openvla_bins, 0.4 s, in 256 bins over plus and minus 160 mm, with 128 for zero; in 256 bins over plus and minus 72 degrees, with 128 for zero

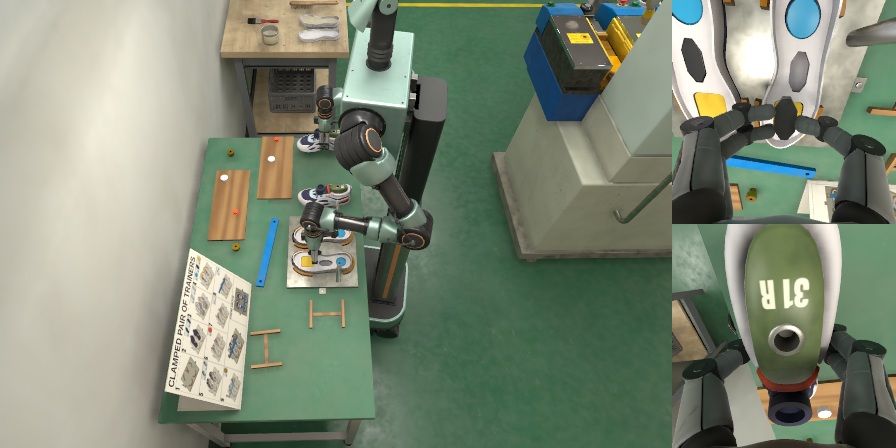R -46 -355 1899, -2 55 84, -6 84 -55, 55, tips 0 -37 145, 12 35 146, -12 36 146. L -77 103 1581, -2 54 84, 6 84 -54, 19, tips 0 19 129, 12 -16 130, -12 -16 130. Base. Camera 2323, 2 -54 -84

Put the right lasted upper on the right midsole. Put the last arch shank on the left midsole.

129 128 128 128 128 128 81 128 128 128 128 128 128 128 128 128 154 135 123 128 130 129 8 128 128 128 128 128 128 128 128 128 128 128 128
